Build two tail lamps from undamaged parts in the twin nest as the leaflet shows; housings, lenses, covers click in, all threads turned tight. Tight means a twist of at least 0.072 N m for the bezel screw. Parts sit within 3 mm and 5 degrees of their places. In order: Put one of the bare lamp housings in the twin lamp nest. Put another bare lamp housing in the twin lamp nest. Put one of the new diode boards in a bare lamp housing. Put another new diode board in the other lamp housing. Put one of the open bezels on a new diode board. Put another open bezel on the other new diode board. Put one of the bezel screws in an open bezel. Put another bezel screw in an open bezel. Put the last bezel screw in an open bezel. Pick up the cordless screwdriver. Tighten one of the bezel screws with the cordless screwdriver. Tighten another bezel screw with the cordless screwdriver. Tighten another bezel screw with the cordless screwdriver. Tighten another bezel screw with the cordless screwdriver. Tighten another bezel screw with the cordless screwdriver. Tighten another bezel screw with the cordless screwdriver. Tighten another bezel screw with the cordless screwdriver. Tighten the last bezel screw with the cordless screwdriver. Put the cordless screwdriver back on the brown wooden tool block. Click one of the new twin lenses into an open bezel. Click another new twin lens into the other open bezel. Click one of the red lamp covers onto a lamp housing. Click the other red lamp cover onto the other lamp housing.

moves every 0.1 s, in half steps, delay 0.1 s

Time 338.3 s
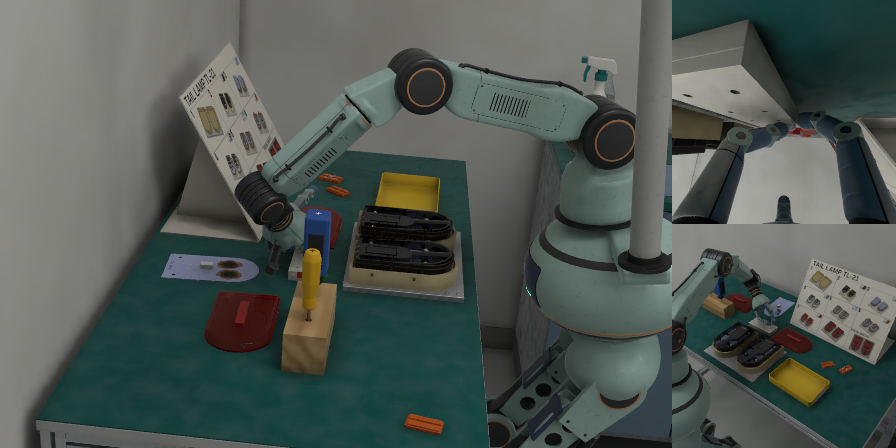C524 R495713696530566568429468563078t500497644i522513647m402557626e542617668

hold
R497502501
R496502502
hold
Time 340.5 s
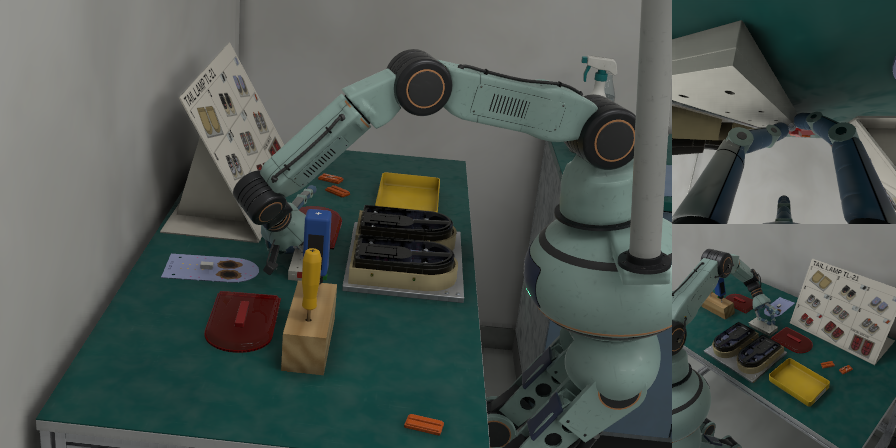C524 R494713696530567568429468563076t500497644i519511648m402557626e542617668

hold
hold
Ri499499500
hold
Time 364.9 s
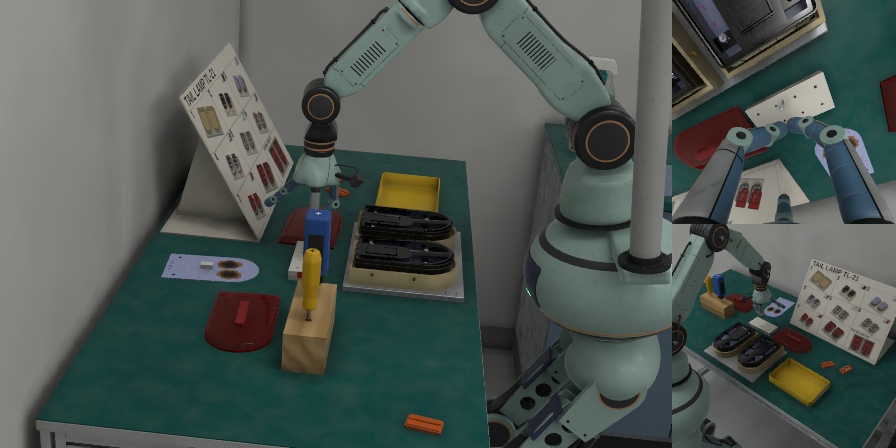C524 R501698690501600500411501455071t500494646i512507647m404555629e563575688

Rt500444507i548528503m520489515
Rt500438499i552530497m521488514
Rt500453493i538522494m514492508
Rm506496502
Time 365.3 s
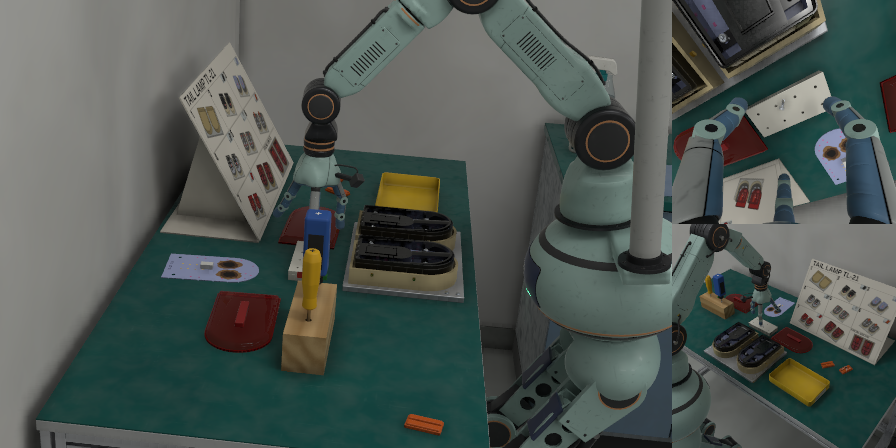C524 R501698690501600500411501455136t500428650i564537650m429541648e563575688

Rt500490496
hold
hold
Rt500506500i495497499m504498499
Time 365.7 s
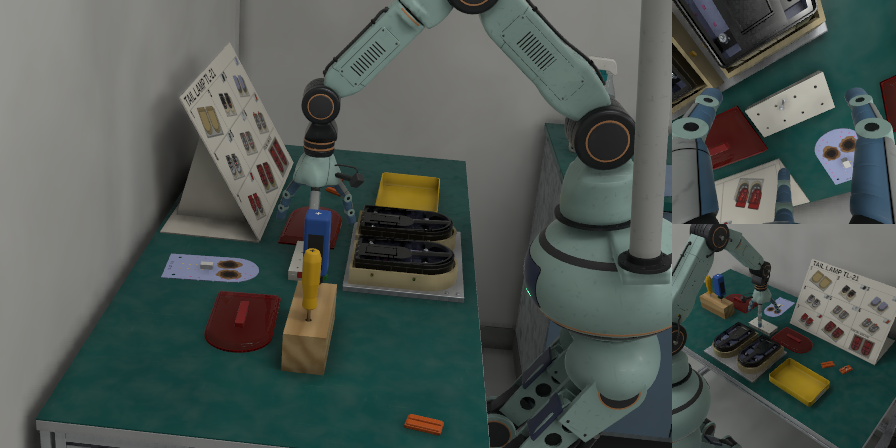C524 R501698690501600500411501455142t500418646i571541647m430540647e563575688

Rt500513500i490494499m510495499
Rt500512500m509495499
Rt500510499i491495499m509495499
Rt500506500i490494500m510494500
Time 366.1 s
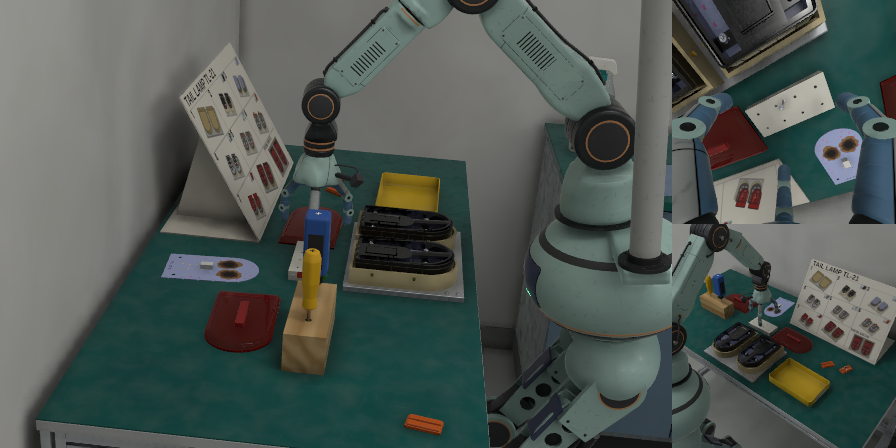C524 R501698690501600500411501455122t500431647i560535647m440535647e563575688

Rt500505500i489494500m510494500
Rt500505500i489494500m511494500
Rt500506500i490494500m510494500
Rt500507500i489494500m510494500
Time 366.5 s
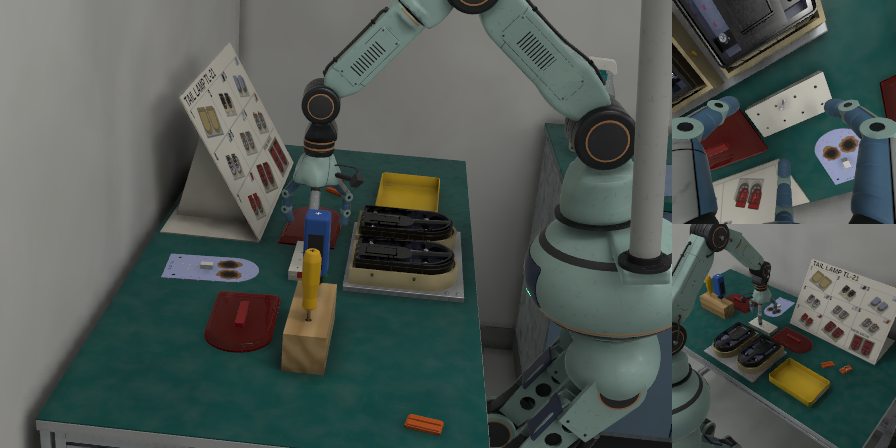C524 R501698690501600500411501455099t500438647i548528646m452528647e563575688

Rt500508500i489494499m510494499
Rt500509500i490494495m510494495
Rt500509500i490494491m510494491
Rt500509500i489493487m512493487
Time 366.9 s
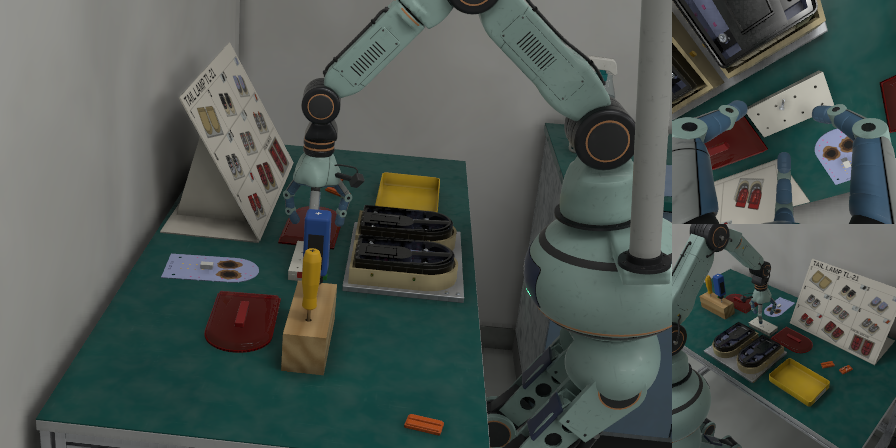C524 R501698690501600500411501455072t500449647i534520642m465520642e563575688

Rt500511495i490494490m510494490
Rt500512492i491494494m510494494
Rt500512489i491495498m509495498
Rt500513490i495497500m505497500
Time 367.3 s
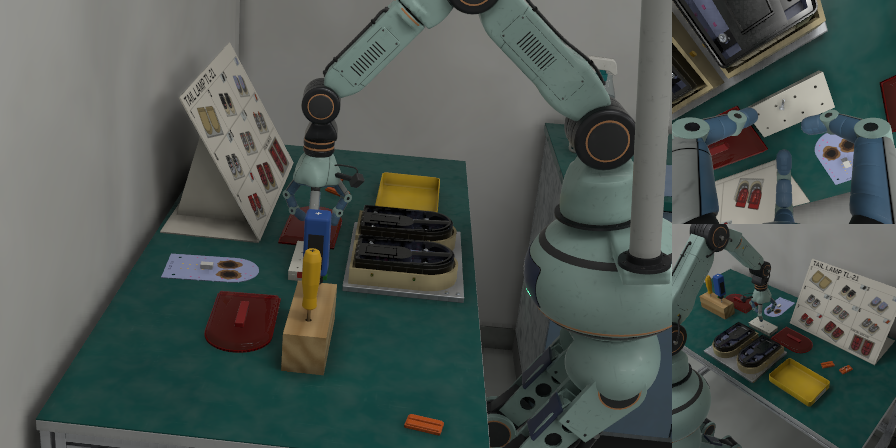C524 R501698690501600500411501455044t500463639i523513632m477513632e563575688

Rt500510493i496498500m504498500
Rt500508497i497498500m503498500
Rt500505499
Rt500505500i498499500
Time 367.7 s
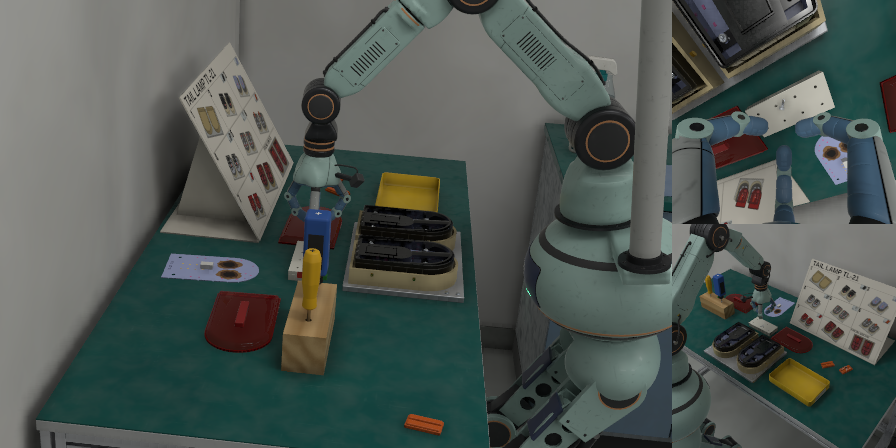C524 R501698690501600500411501455030t500474633i518510632m482511632e563575688

Rt500504500
Rt500504499i498499499m502499499
Rt500507497i492495495m508495495
Rt500502499i497498498m503498498
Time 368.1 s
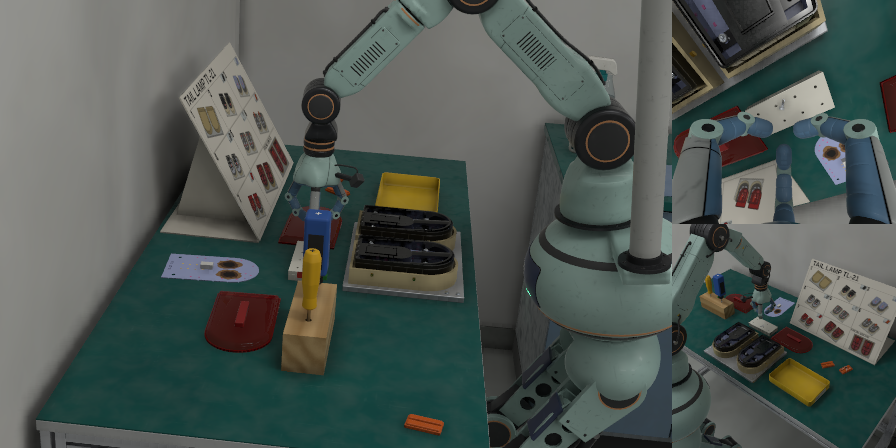C524 R501698690501600500411501455022t500480632i516509631m484509631e563575688

Rt500506497i492495495m508495495
Rt500498502i504503503m496503503
hold
Ri506504504
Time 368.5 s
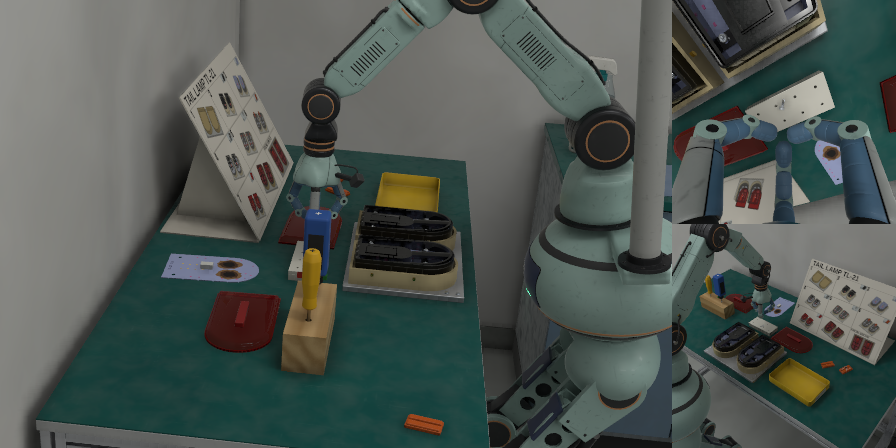C524 R501698690501600500411501455019t500481632i514508631m486508631e563575688

Rt500499501
hold
hold
R500508500
R501516498
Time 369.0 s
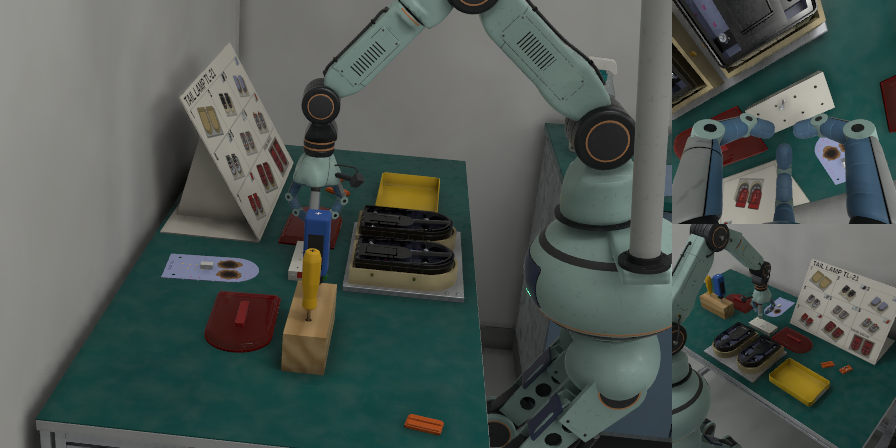C524 R501699690501600500411501455024t500480633i517510632m483510632e563576688

R501524498
R500528500
R500528500
R500528500
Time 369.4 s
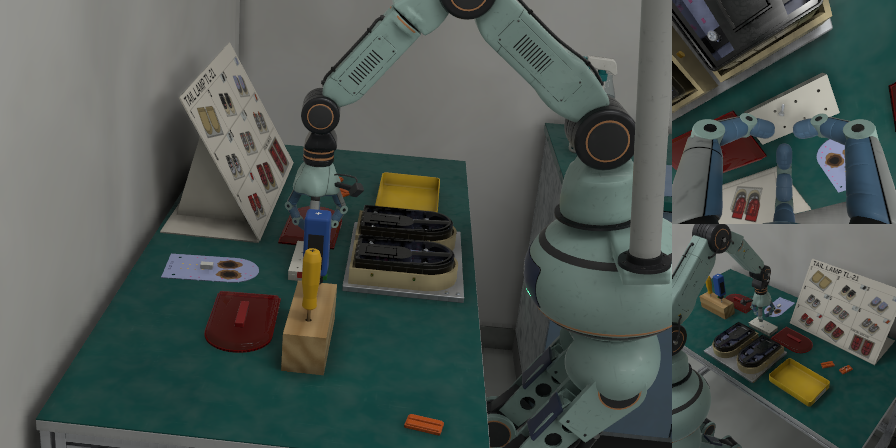C524 R501704690501600500411501455024t500480633i517510632m483510632e561579688

R500522500
R500516500
hold
R500504500
